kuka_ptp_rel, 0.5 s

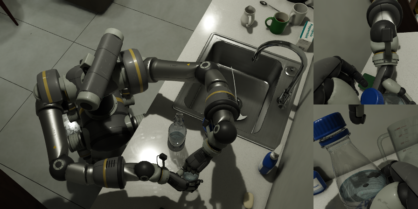R joints 123 6 -85 80 -112 28 -89, 723 265 1013, -23 85 -47, 97 26 0, 45, tips 13 12 105, 18 75 108, 4 65 106, -10 73 102, -23 75 92. L joints -18 132 69 70 140 -82 -53, 722 249 1125, 0 0 -100, -26 97 0, 27, tips 13 -12 105, 13 -67 105, 5 -36 63, -8 -34 55, -18 -33 50. Torso joints 109. Camera 1069 -4 2229, -49 16 -86, 32 95 0

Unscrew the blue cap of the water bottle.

R: GRIP(30.7)
R: SET_ring({ring_x 0.0, ring_y 0.9, ring_z 0.0})
L: GRIP(16.7)
L: SET_thumb({thumb_x -0.1, thumb_y -8.6, thumb_z 0.0})
L: SET_index({index_x 0.0, index_y 8.4, index_z 0.0})
